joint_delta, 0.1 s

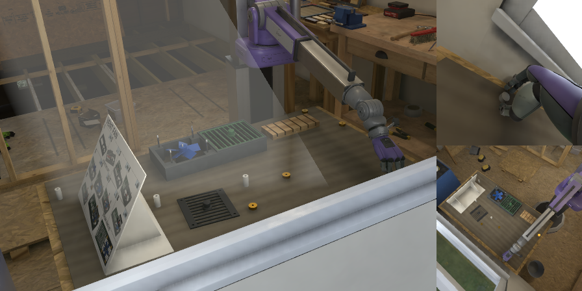R joints -4 78 321 -5 -32 7, 976 66 28, 16 0 -99, 99 0 16, 33, tips 15 24 122, 24 71 123, 6 72 123, -8 31 78, -18 32 70. Torso joints 691. Base. Camera 2057 -758 870, -85 20 -48, 27 96 -7

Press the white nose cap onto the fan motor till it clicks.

R500498502499502501499t500500500i500498500m500499500r500500499l500500500
